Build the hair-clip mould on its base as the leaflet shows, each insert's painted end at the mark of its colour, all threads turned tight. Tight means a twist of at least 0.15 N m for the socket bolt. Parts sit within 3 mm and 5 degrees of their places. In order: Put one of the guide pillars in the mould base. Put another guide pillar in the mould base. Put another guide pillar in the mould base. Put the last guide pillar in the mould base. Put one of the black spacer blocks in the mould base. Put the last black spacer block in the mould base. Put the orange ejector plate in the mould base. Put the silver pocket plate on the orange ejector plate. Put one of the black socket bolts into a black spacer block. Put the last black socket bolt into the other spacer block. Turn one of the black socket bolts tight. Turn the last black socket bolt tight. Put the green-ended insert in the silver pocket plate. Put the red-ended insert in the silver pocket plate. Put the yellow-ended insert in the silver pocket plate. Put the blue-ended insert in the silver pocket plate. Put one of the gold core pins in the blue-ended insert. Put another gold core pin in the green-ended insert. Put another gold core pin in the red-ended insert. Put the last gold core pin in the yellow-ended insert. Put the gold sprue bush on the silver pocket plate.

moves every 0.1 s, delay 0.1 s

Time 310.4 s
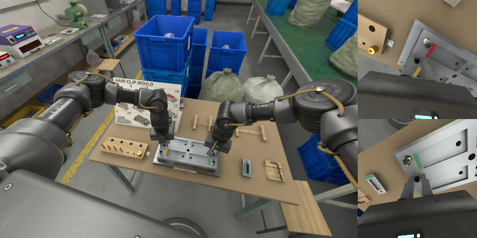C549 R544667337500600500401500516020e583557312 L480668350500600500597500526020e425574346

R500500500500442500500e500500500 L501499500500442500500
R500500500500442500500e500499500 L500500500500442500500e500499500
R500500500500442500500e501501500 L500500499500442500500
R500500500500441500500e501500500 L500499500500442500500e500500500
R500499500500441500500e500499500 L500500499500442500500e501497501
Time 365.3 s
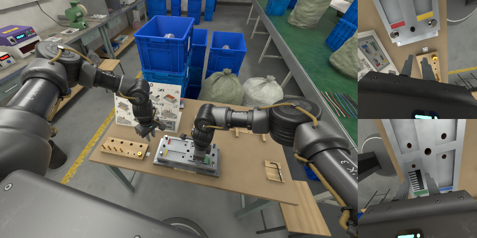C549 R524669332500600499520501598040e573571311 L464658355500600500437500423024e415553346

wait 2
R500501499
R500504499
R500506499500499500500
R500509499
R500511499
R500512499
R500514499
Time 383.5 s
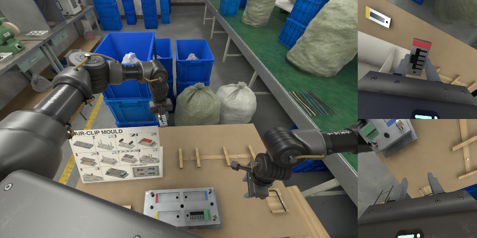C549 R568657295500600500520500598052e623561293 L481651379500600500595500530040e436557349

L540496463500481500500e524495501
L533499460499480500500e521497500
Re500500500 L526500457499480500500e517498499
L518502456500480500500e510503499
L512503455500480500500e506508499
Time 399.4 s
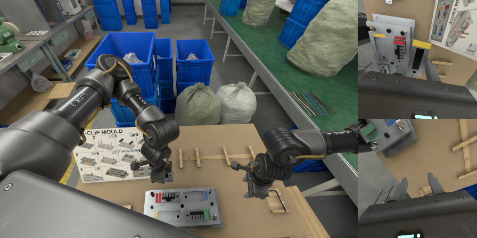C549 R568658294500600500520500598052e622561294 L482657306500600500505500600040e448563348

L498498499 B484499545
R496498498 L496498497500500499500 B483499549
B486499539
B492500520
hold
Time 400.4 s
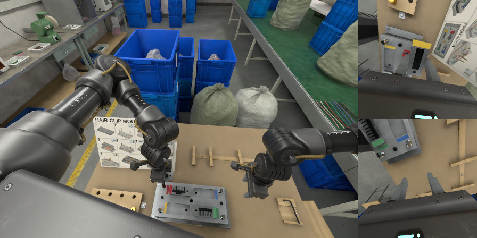C549 R568658295500600500520500598052e622561293 L482658306500600500505500600040e447563348

hold
hold
hold
hold
L509502484
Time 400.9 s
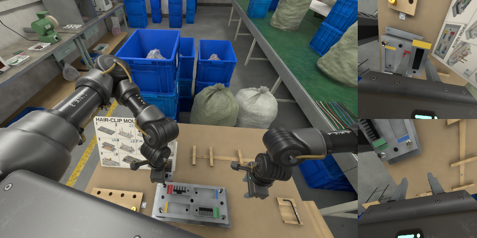C549 R568658294500600500520500598052e622561293 L482658306500600500505500600040e447563349

L520506468500501500500
L529508456500502500500
L533510453500502500500e572514476
L532516454500502500500e566520471
L527522460e551526470
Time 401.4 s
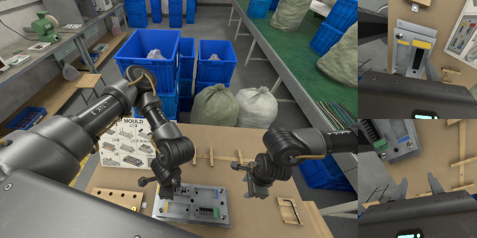C549 R568658295500600500520500598052e622561293 L494662289500600500507500600040e478572339

L515528473e526530478
L506528489e505526489
L500519498e495517497
Le497505500
hold
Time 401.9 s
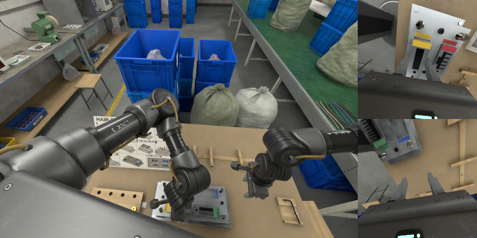C549 R569657294500600500520500598052e623561293 L501675279501600500508500600040e484583333

hold
hold
hold
L499499500500501500500
L499500500
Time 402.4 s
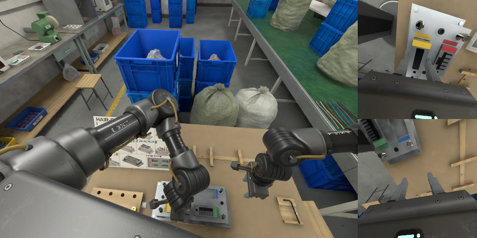C549 R568658295500600500520500598052e622561293 L500675280501600500508500600040e484583333

L500501500500501500500
L500503499
L500504499
L500504500
L500504501
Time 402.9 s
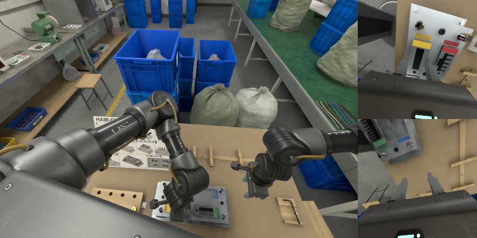C549 R568658295500600500520500598052e622561293 L500677279501600500509500600040e483585333

L500503500
hold
hold
hold
L499502499
L499505499
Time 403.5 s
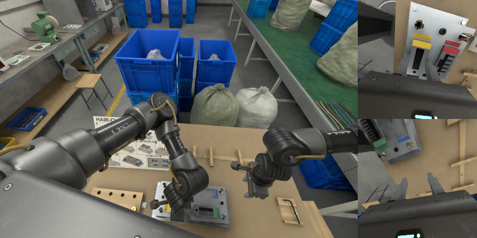C549 R568658295500600500520500598052e622561293 L500678280501600500509500600040e482585333

L500507500
L500507500
L500508500
L499510500
L499511500
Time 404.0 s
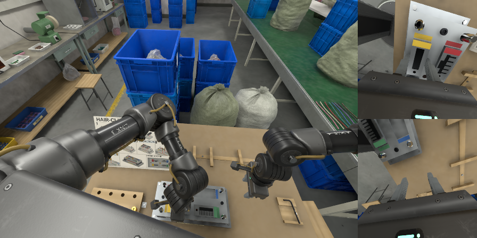C549 R568658295500600500520500598052e622561294 L501679280501600500509500600040e482587333

L499513499
L499514499
hold
R500500501 L500499501
hold
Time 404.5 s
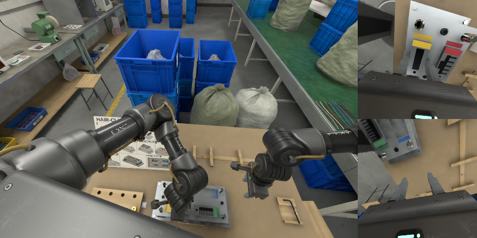C549 R568658295500600500520500598052e622561294 L501680280501600500509500600040e481587333

hold
hold
hold
hold
L500497501
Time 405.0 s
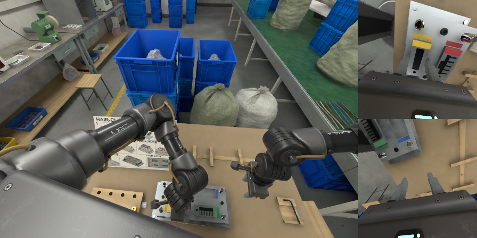C549 R568658295500600500520500598052e622561293 L500679280501600500509500600040e481587333

L500495501
hold
hold
hold
L500498500500500500500
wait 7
L500500500500500500518
hold
hold
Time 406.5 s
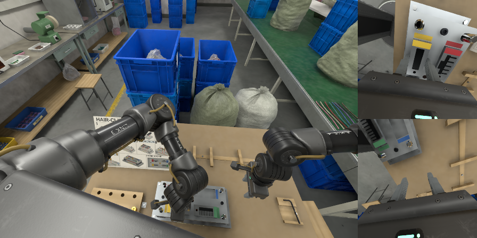C549 R568658295500600500520500598052e622561293 L501680280501600500509500600042e481587333

hold
L500496500
L499480501
L498464505
L494459517
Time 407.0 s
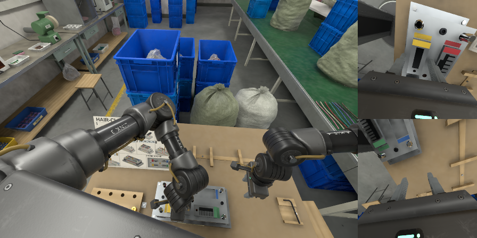C549 R568658295500600500520500598052e622561293 L500674280501600500509500600058e483581334

L490462530
L486470540
L483476546
L480480547
L477481545e443470517
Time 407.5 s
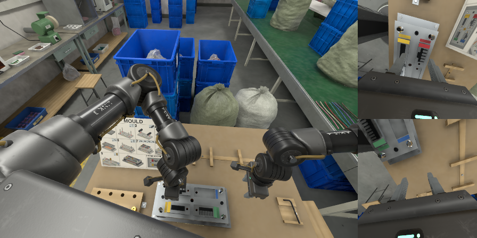C549 R568658295500600500520500598052e622561293 L494658298501600500509500600058e462563346

L474481542
L471480540
L466480537
L462480534
L459481530
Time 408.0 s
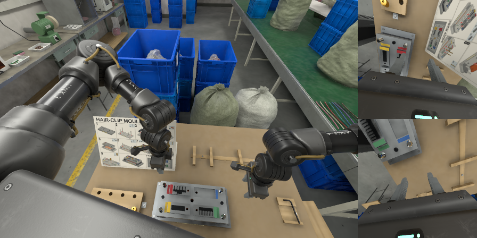C549 R568658295500600500520500598052e622561293 L479648319501600500509500600058e430550349

L457480526
L455480521e441479484
L453480518
L453481514
L452481512
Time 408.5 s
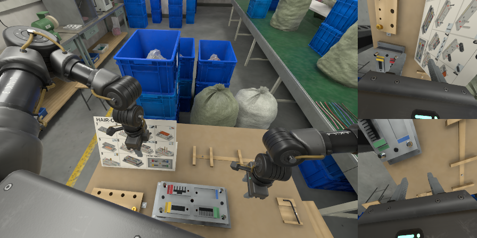C549 R568658295500600500520500598052e622561293 L455638331501600500509500600058e399541340

L455482510
L463486507
L479492503
L493497501
hold
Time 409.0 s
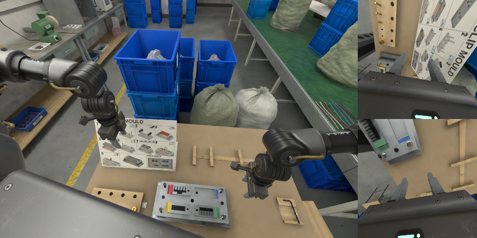C549 R569658295500600500520500598052e623561294 L438631334501600500509500600058e382539329

hold
hold
hold
hold
hold
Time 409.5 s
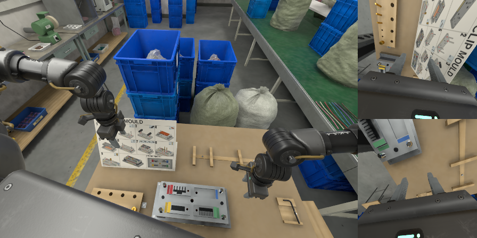C549 R568658295500600500520500598052e622561293 L438631334501600500509500600058e382539329

L500500500
hold
hold
hold
B502500494
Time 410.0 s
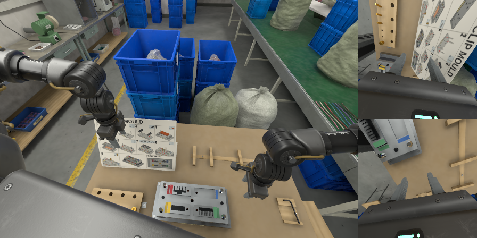C549 R568658295500600500520500598052e622561293 L438631334501600500509500600058e382539329

B508500479
R501500500 B514500462
R503501501 L504500503 B518499452
B516499455
B511500470
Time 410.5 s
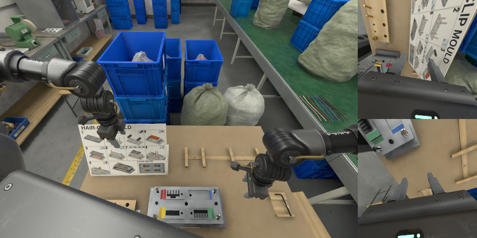C550 R569658294500600500520500598052e622561292 L438631334501600500509500600058e382539328

hold
R495498496 L494499494
hold
R498499500
hold
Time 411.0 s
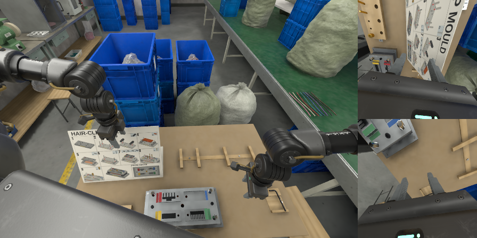C549 R569658295500600500520500598052e624561294 L438631334501600500509500600058e383539330

hold
hold
hold
hold
hold
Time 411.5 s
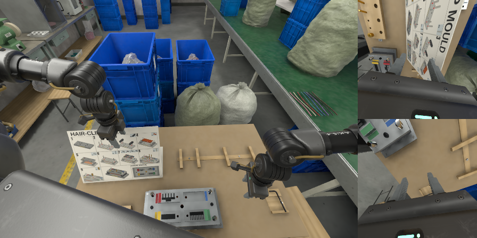C549 R569658295500600500520500598052e623561294 L438631334501600500509500600058e382539329

L488496513
L475492525
L464488533
L460488534
L465489530
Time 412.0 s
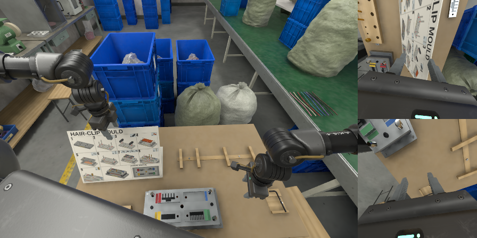C549 R568658295500600500520500598052e622561293 L425627346501600500509500600058e373540321

L473492523
L487495514
hold
hold
L500500499
